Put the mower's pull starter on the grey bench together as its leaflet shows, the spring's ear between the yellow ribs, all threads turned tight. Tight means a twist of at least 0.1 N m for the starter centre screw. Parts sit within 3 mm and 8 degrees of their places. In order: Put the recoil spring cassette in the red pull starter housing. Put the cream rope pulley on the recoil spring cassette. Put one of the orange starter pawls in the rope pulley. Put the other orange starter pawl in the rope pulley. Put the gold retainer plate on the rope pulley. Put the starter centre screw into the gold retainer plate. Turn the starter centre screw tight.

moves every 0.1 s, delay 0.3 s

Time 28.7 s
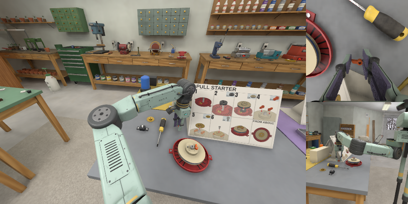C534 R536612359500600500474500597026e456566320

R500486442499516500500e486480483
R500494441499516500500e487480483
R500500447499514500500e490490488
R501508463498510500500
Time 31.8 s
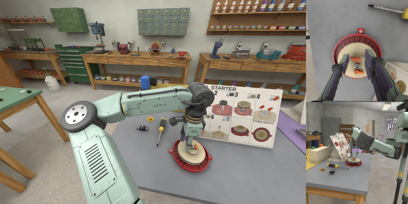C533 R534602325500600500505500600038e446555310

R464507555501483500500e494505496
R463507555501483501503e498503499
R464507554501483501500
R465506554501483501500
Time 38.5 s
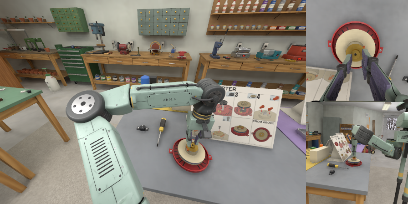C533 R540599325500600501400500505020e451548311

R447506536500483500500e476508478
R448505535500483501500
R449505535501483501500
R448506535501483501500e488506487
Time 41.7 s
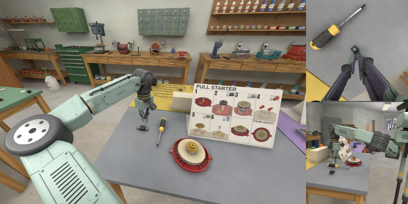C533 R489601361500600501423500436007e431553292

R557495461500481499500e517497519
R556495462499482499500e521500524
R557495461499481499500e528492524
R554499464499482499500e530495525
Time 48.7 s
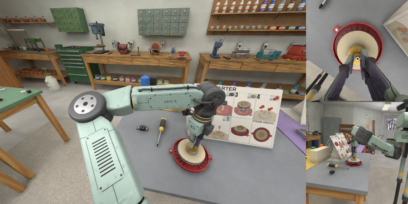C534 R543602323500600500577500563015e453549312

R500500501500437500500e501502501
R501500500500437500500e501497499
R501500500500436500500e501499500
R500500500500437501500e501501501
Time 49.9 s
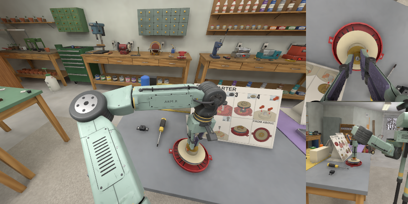C533 R543602323500600500403500477015e453548312

R500500500500441500492
R500500500500464500500
R500500500500489500500
R500500500500501500500
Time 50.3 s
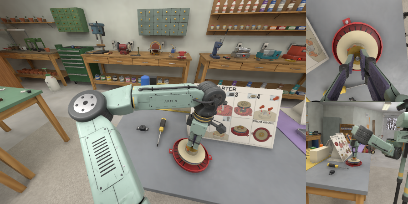C534 R543602323500600500457500410015e453547312

R500500500500502500497
hold
hold
hold
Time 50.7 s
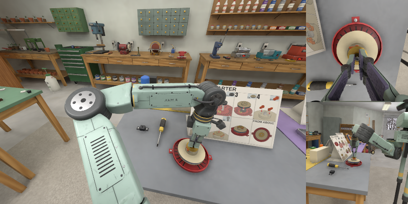C534 R543602323500600500475500403008e453544310

hold
R500500500500525500500
R500500500500550500500
R500500500500562500500e502529514
R500500500500563500500
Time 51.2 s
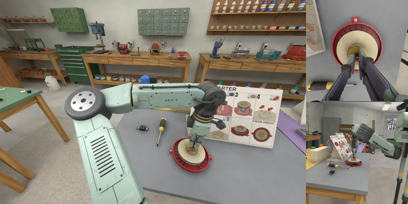C533 R543602323500600500475500403008e453545311

R500500499500563500500e502518508
R500500499500563500500e501509504
R500500499500563500500e500503501
R500500499500563500500e500503501
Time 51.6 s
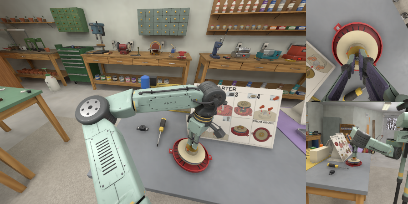C533 R543602323500600500414500449008e454555316

R500500499500563500500e499498499
R500500499500563500500e500500500
R499500499499564500500e499497498
R499500499499564500500e500499499
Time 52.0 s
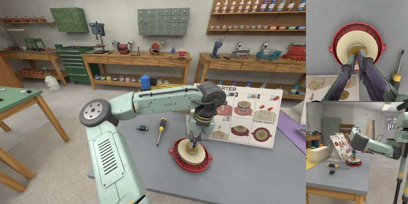C534 R543602323500600500406500535008e454558317

R499500499500564500500e500498499
R499500500500563500500e500503501
R499500500500564500500e500501500
R499500500500562500500e499499499
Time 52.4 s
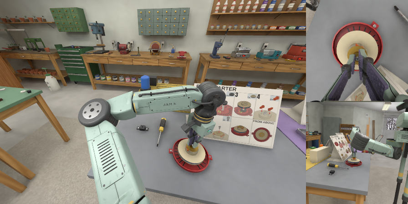C534 R543602322500600500469500595008e454557316

R499500500500563500500e499501500
R499500500500563500500e500498499
R500500500500564500500e502501501
R500500500500563500500e501499500
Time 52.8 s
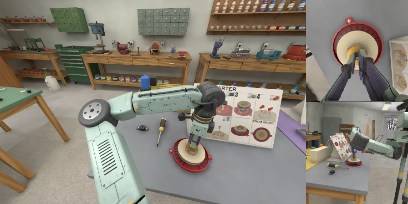C534 R543602323500600500555500584007e454558316

R500500501500563500500e501502501
R500500501500564500500e500500500
R500500501500562500500e501499500
R500500500500562500500e501499500
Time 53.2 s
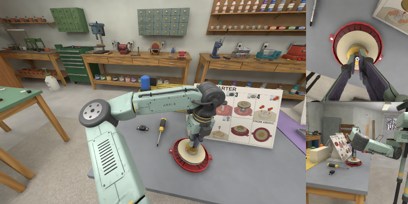C534 R543602323500600500600500510007e454558316

R501500500500562500500e502509504
R501500500500560500507
R500500500500537500500
R500500500500511500500
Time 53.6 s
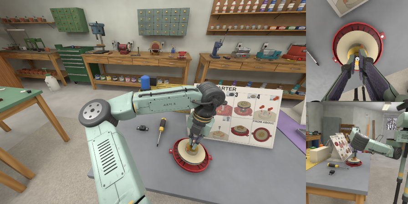C533 R543603323500600500570500429007e454558317

hold
hold
hold
hold
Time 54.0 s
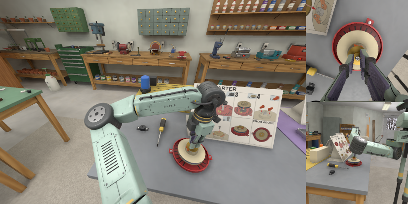C533 R543602323500600500522500403015e455563319

R500499500500475500500e497486495
R500499500500450500500
R499499500500437500500e495471488
R499500500500437500500e496471487
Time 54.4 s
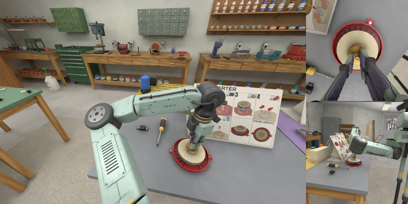C533 R543602323500600500526500403015e455563319

R499500499500436500500e497469485
R500500499500436500500e498486493
R500500499500437500500e499493496
R500500500500437500500e499500500
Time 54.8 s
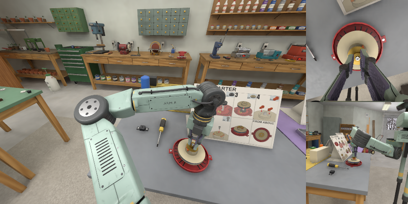C534 R543602323500600500591500458015e454553315

R500500499500437500500e499500499
R501500499500437500500e500498499
R500500500500437500500e500500500
R500499500500437500500e500502501
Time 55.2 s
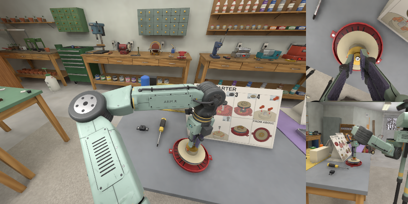C533 R542602323500600500589500545015e453548312

R501500499500438500500e501502501
R501500500500436500500e501501501
R501500500500437500500e501499500
R500500500500438500500e501502501
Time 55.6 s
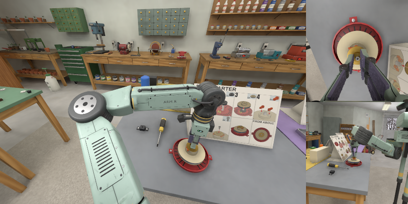C534 R543602322500600500521500598015e453548312

R500500500500437500500e501502501
R501500501500437500500e501498500
R501500501500437500500e501500501
R500500500500437500500e502501501
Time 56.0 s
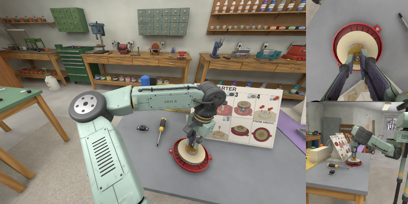C533 R543602322500600500437500578015e453548312

R500500500500438500500e499501500
R500500501500436500500e500500500
R500500501500436500500e500497499
R500500501500436500500e500500500
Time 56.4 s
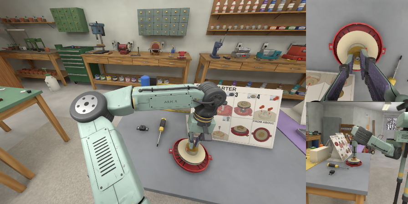C534 R543602323500600500400500500015e453549313

R499500500500437500500
R499500500500443500492
R499500500500465500500
R500500500500489500500
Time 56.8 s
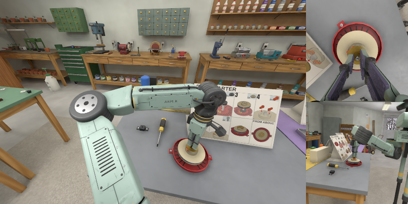C533 R543602323500600500439500421015e453548312

hold
hold
hold
hold
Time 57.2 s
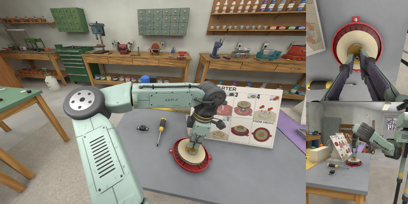C534 R543602323500600500476500403011e453543310

R500500500500500500497
hold
hold
R500500500500525500500
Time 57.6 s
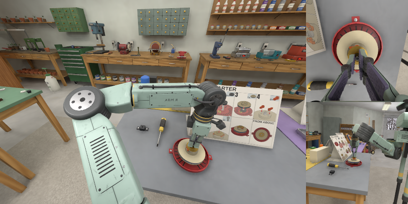C534 R543602323500600500475500403008e453544310

R501500499500550500500
R501500499500563500500
R501500499500564500500
R500500499499563500500e503525511
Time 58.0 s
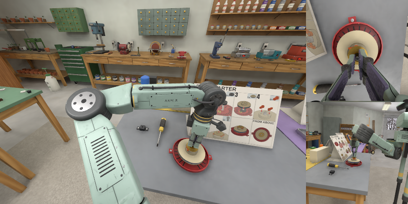C533 R543602323500600500455500411008e453545311

R500500499499563500500e501507503
R500500499500563500500e500498499
R500500499500564500500e500500500
R500500499499564500500e499498499
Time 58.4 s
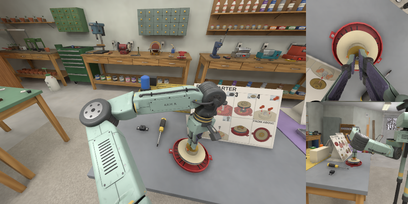C534 R543602323500600500402500479008e454558317

R500500499499562500500e500502501
R499500499500562500500e499502500
R499500499500564500500e500504501
R499500499500563500500e499499499
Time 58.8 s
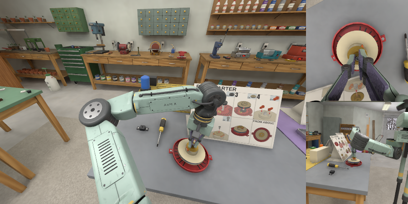C534 R543602323500600500423500564008e454557316

R499500500500563500500e500499499
R499500500500563500500e499499499
R499500500500562500500e500496498
R499500500500562500500e500500500
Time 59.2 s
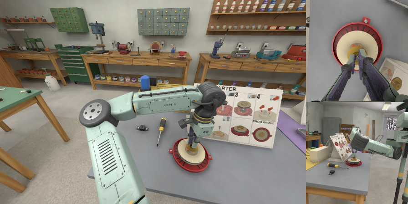C534 R543602322500600500503500600008e454558317

R499500500500563500500e502502501
R500500500500564500500e502504502
R500500500500563500500e500497499
R500500501500563500500e501500500
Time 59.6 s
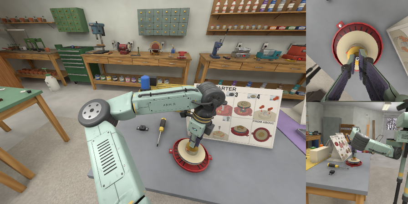C533 R543603323500600500579500561008e454558316

R500500501500562500500e501497499
R500500501500563500500e501499500
R500500500500564500500e501499500
R501500500500563500500e503510505
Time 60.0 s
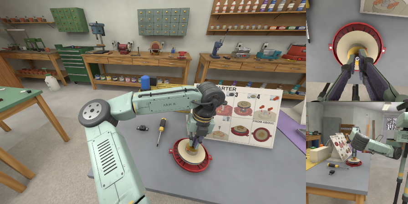C533 R543602323500600500597500476007e454558316

R501500500500559500507
R500500500500535500500
R500500500500512500500
R500500500500500500500
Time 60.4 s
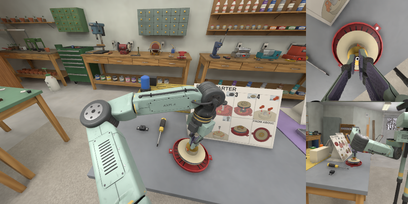C534 R543603323500600500542500409007e454559317

hold
hold
hold
hold
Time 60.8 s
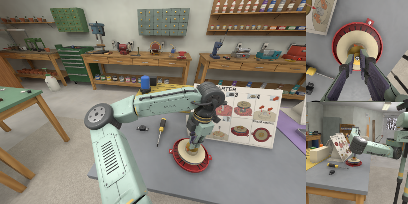C533 R543603323500600500523500403015e455564319

R500499500500475500500e498487495
R500499500500450500500e496475490
R499499500500437500500e495470487
R499500500500438500500
R499500500500436500500e496471486
R500500499500436500500e499483492
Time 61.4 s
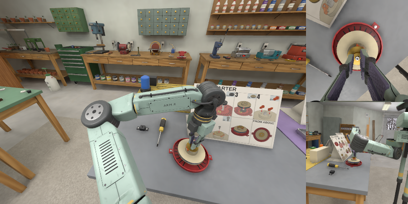C534 R543602323500600500555500416015e454558317

R500499499500438500500e499492496
R500500499500437500500e500500500
R500500500500437500500e500504502
R501500499500437500500e500500500
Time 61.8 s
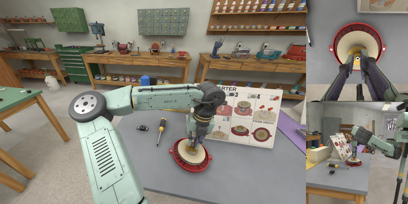C533 R542602323500600500600500490015e453548312

R501500499500437500500e500500500
R500500499500438500500e500498499
R501500500500438500500e500500500
R500500500500438500500e501504502
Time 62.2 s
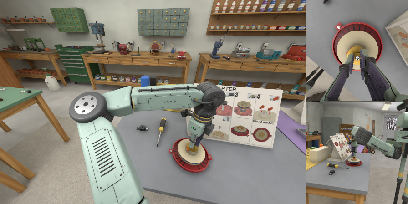C534 R543602323500600500569500572015e453548312

R501500500500436500500e500500500
R501500500500436500500e501500501
R500500501500437501500e501502502
R501500501500438500500e501500501
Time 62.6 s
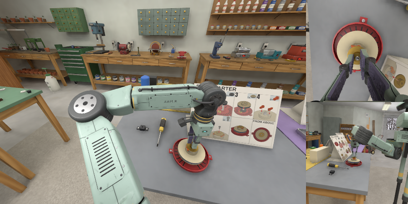C533 R543602322500600500489500599015e453549312

R500500501500436500500e501502501
R500500500500438500500e500499499
R500501500500437500500e500499499
R500500501500437500500e500500500
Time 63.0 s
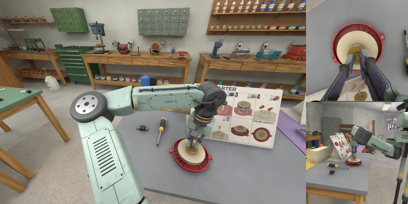C534 R543602323500600500415500552015e453549313

R500500501500438500500e500500500
R500500501500436500500e500502501
R499500500500437500500
R500500500500441500492
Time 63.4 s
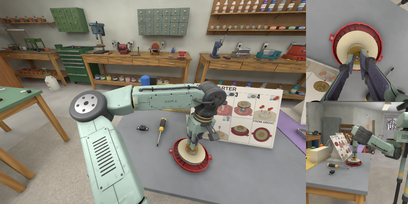C533 R543602323500600500406500467015e453548313

R499500500500463500500
R500499500500488500500
R500500500
hold
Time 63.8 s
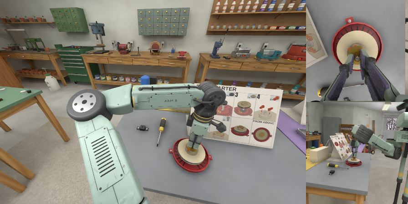C534 R543602323500600500465500406014e453545311

hold
R500500500500501500497
hold
hold
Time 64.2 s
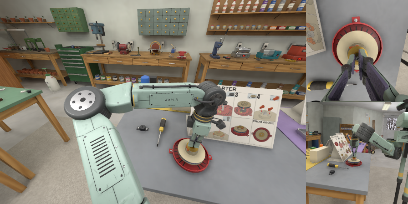C533 R543602323500600500476500403007e453544310

R500501499500525500500
R500501499500550500500
R500501499500563500500e501530514
R500501499500564500500
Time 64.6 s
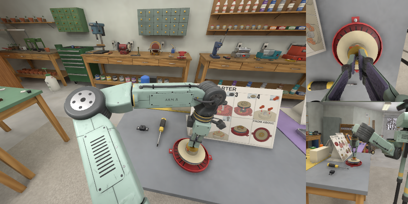C533 R543602323500600500475500403007e454544310

R500501499500564500500e502525511
R500501499499564500500e499510504
R500501499499564500500e500508503
R499501499500564500500e499503500
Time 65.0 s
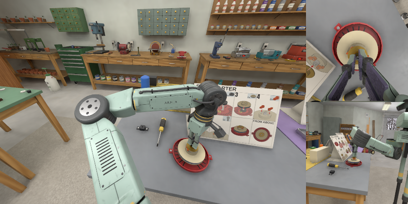C533 R543602323500600500415500448006e454554315

R499501500500562500500e498500499
R499501500499564500500e499499499
R499501500499564500500e499497498
R499501500500563500500e499502500
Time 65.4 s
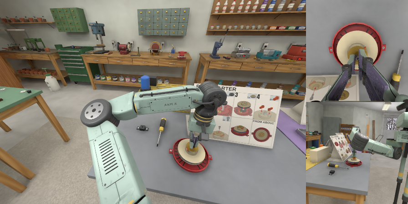C534 R543602322500600500406500534006e455558317

R499501500500564500500e499499499
R499501500500564500500e500501500
R500501500499563500500e499498499
R500501500500562500500e500503501
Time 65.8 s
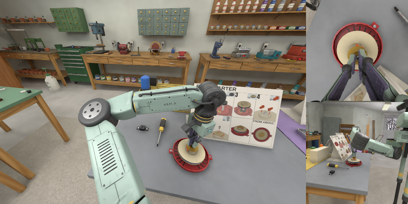C533 R543602322500600500468500595006e454558317

R500501500500563500500e500503501
R500501500500563500500e500498499
R500501500499564500500e500501500
R500501500499563500500e500498499
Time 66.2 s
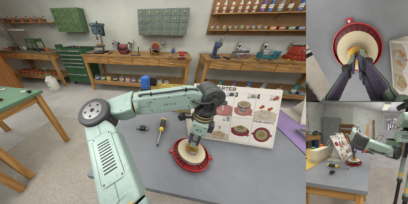C533 R543602323500600500555500583006e454558316

R500501500500564500500e501502501
R501501500500564500500e500498500
R501501500500563500500e501504502
R501501500500562500500e501499500
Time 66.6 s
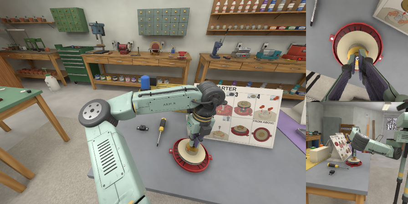C534 R542602323500600500600500510006e454558316

R501501500500564500500e502509504
R501501500500558500509e503517507
R500501500499537500500
R500501499499512500500
